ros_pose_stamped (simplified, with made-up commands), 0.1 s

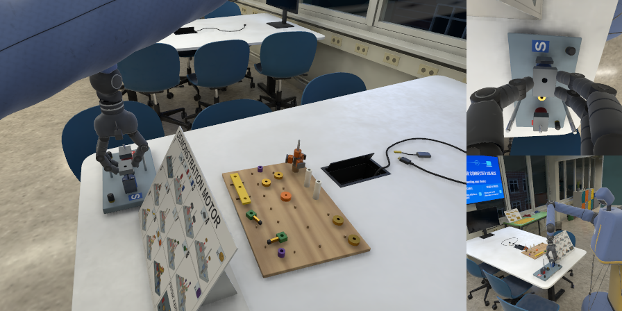R 611 -39 111, 0 3 -100, -76 64 2, 34, tips 0 -29 176, 15 28 178, -15 28 177. Base. Camera 123 -710 650, 71 43 -56, 51 -86 -1
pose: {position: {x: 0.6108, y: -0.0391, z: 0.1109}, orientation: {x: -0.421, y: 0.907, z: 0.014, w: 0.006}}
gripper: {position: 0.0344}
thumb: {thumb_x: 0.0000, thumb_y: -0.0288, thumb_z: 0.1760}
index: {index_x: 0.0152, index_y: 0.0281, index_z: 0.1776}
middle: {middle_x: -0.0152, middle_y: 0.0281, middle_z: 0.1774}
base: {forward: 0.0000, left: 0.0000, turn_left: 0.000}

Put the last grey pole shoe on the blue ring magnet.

pose: {position: {x: 0.6107, y: -0.0392, z: 0.1058}, orientation: {x: -0.421, y: 0.907, z: 0.009, w: 0.009}}
gripper: {position: 0.0195}
thumb: {thumb_x: 0.0000, thumb_y: -0.0120, thumb_z: 0.1707}
index: {index_x: 0.0152, index_y: 0.0145, index_z: 0.1736}
middle: {middle_x: -0.0152, middle_y: 0.0146, middle_z: 0.1735}
base: {forward: 0.0000, left: -0.0001, turn_left: 0.000}
